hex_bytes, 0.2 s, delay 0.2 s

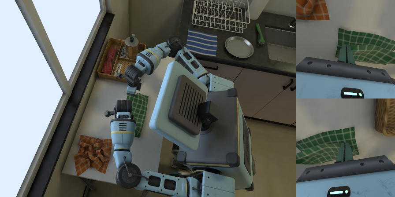R -10 1103 661, -1 100 1, 20 0 98, 2. L -47 1103 464, -1 100 1, 20 -1 98, 2. Base. Camera 1183, 6 87 50, 100 -7 0

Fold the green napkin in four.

83B7FB87C800800800F868497FC889800800800FDD800800800
